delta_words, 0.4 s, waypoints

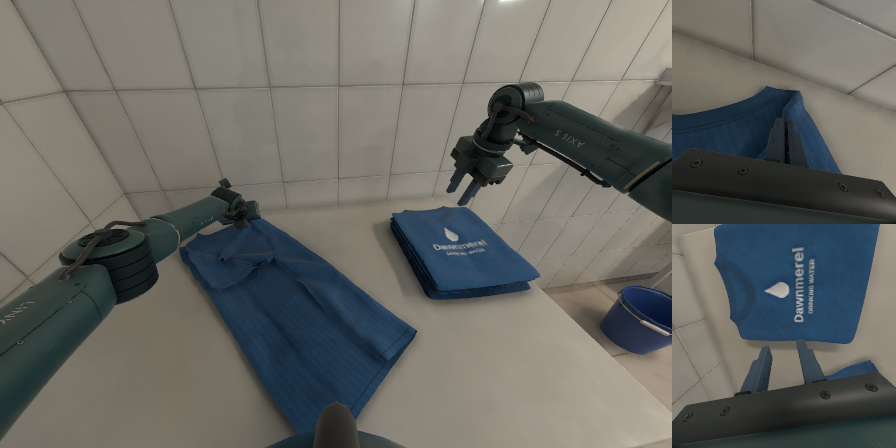R 288 278 501, -8 97 24, 30 25 -92, 34. L -295 463 658, -10 74 66, 97 -7 23, 2. Base. Head 0 36. Camera 1302, 0 59 81, 100 0 0

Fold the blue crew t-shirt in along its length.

R right 0 L left 2 down 4 tipaway 0 open 28 B500500500 E501500
